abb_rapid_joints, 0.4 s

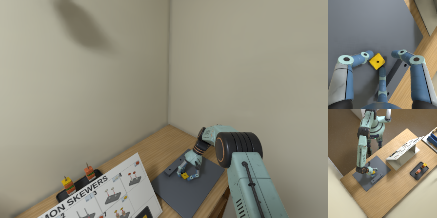R joints 14 60 63 28 71 -74, 587 -36 33, -14 48 -87, 71 66 25, 49, tips 0 -32 146, 28 16 147, -28 17 147. Torso joints 317. Base. Camera 57 191 738, 87 -19 -47, -21 -98 0
MoveAbsJ [13.9,60.2,63.4,28.2,70.9,-74.1], vmax, fine, tool0;
g_MoveTo 49.3;
Set_thumb [0.0,-32.2,146.4];
Set_index [28.2,16.1,146.7];
Set_middle [-28.4,17.1,146.8];
Set_torso [317.1];
Set_base [0.0,0.0,0.0];

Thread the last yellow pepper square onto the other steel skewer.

MoveAbsJ [13.9,60.3,63.4,28.4,70.7,-74.3], vmax, fine, tool0;
g_MoveTo 33.3;
Set_thumb [0.0,-24.7,144.9];
Set_index [19.1,11.2,144.2];
Set_middle [-20.0,11.1,144.3];
